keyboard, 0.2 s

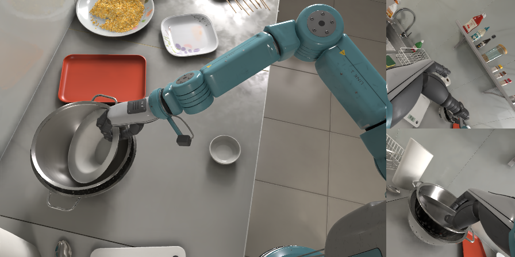R -125 732 356, -35 93 -10, -93 -36 0, 0, tips 14 43 122, 18 56 123, 4 59 124. L 134 360 -91, -48 -1 88, 85 -25 46, 96, tips 15 12 123, 21 -106 124, 4 -106 125. Camera 886, 6 88 46, 100 -7 0

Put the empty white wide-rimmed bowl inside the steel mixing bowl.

R> a4 r8 w1 thumb -5 -14 6 index -1 13 6 middle -1 9 5
